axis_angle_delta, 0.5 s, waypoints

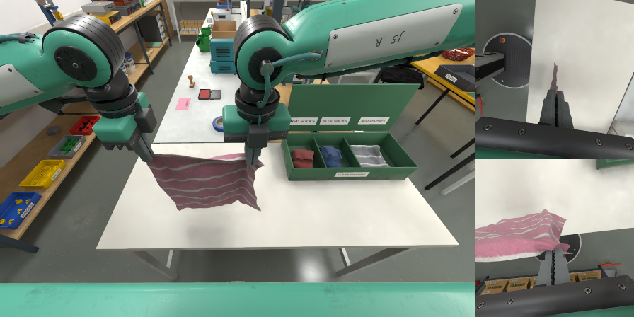R 392 -31 339, 0 0 -100, 7 -100 0, 2. L 405 200 337, 1 1 -100, 100 -1 1, 2. Base. Head 0 49. Camera 133 -1 635, 66 0 -75, 0 -100 0

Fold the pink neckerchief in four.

right position: 0.0 0.2 0.0; rotation: -0.93 -0.24 -0.29 0.1; gripper: 0.6
left position: 0.0 0.1 0.0; gripper: 0.0
base: 0.0 0.0 0.0
